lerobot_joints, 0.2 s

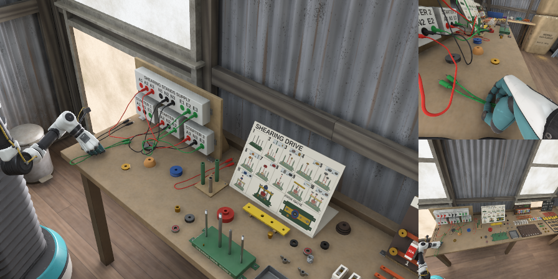R joints -9 18 102 -29 -94 134, 329 -463 -3, 41 -27 -87, -53 -85 1, 0, tips 18 35 106, 19 51 108, 6 45 63, -10 41 57, -22 41 51. Torso joints 397. Base. Camera -1045 -1499 1271, 76 28 -59, 34 -94 0
{"j1.pos": -9.2, "j2.pos": 17.5, "j3.pos": 102.5, "j4.pos": -29.2, "j5.pos": -93.6, "j6.pos": 133.6, "grip.pos": 0, "thumb_x.pos": 17.8, "thumb_y.pos": 35.4, "thumb_z.pos": 106.1, "index_x.pos": 19.1, "index_y.pos": 51.1, "index_z.pos": 108.3, "middle_x.pos": 6.4, "middle_y.pos": 44.9, "middle_z.pos": 63.1, "ring_x.pos": -10.3, "ring_y.pos": 41.2, "ring_z.pos": 56.6, "little_x.pos": -21.6, "little_y.pos": 41.3, "little_z.pos": 51.4, "t1.pos": 396.5, "forward.pos": 0.0, "left.pos": 0.0, "turn_left.pos": 0.0}

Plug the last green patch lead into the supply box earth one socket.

{"j1.pos": -15.2, "j2.pos": 15.8, "j3.pos": 108.4, "j4.pos": -30.7, "j5.pos": -91.9, "j6.pos": 132.1, "grip.pos": 0, "thumb_x.pos": 18.0, "thumb_y.pos": 41.8, "thumb_z.pos": 103.4, "index_x.pos": 20.2, "index_y.pos": 44.6, "index_z.pos": 104.4, "middle_x.pos": 6.3, "middle_y.pos": 44.9, "middle_z.pos": 63.2, "ring_x.pos": -9.9, "ring_y.pos": 42.9, "ring_z.pos": 55.9, "little_x.pos": -21.5, "little_y.pos": 42.1, "little_z.pos": 50.6, "t1.pos": 396.5, "forward.pos": 0.0, "left.pos": 0.1, "turn_left.pos": 0.0}
